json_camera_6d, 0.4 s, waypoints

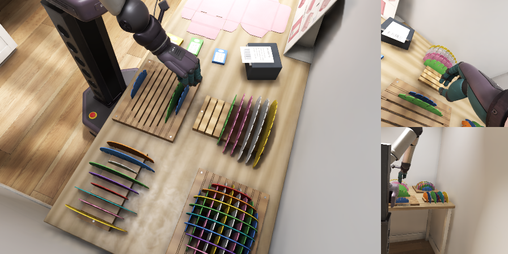R -8 -142 735, 8 47 88, 93 29 -24, 8, tips 15 35 124, 24 58 125, 6 58 125, -10 40 66, -21 39 59. Base. Camera 754, 3 -44 -90
{"arm": {"position": [-0.008, -0.142, 0.735], "rotation": [0.367, -0.833, 0.415, 0.927, 0.289, -0.239], "gripper": 0.008, "thumb": [0.015, 0.035, 0.124], "index": [0.024, 0.058, 0.125], "middle": [0.006, 0.058, 0.125], "ring": [-0.010, 0.040, 0.066], "little": [-0.021, 0.039, 0.059]}, "base": [0.000, 0.000, 0.000]}

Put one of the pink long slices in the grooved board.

{"arm": {"position": [0.126, -0.088, 0.723], "rotation": [0.372, -0.828, 0.419, 0.923, 0.281, -0.264], "gripper": 0.008, "thumb": [0.015, 0.035, 0.124], "index": [0.024, 0.057, 0.125], "middle": [0.006, 0.058, 0.125], "ring": [-0.010, 0.040, 0.066], "little": [-0.022, 0.039, 0.059]}, "base": [0.000, 0.000, 0.000]}
